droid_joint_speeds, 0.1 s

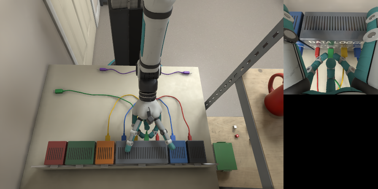R joints 9 63 114 0 -40 144, 624 -88 68, 69 -11 -72, -67 -49 -56, 91, tips 0 -125 123, 112 -36 129, 8 12 145, 13 -17 93, -14 -5 145. Torso joints 897. Base. Camera 768 -174 756, -41 13 -90, 19 98 6

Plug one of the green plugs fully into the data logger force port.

[0.01, 0.03, -0.03, -0.01, -0.01, 0.00, 0.52, 0.000, 0.000, 0.000, 0.000, 0.000, 0.000, 0.000, 0.000, 0.000, 0.000, 0.000, 0.000, 0.000, 0.000, 0.000, 0.001, 0.000, 0.000, 0.00]
